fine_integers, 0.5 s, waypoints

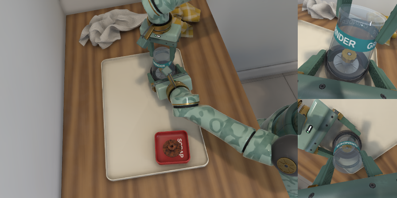R 567 -104 120, 0 -1 -100, 96 -28 1, 57. L 564 -97 35, 35 -86 -38, -93 -38 0, 94. Base. Camera 507 467 766, 12 -52 -84, -99 -7 -9
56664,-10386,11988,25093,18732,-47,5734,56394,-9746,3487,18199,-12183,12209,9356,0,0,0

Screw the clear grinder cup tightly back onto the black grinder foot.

56686,-10376,11984,30946,4774,19,4735,56347,-9818,3434,18278,-12302,12166,8323,33,-14,-2
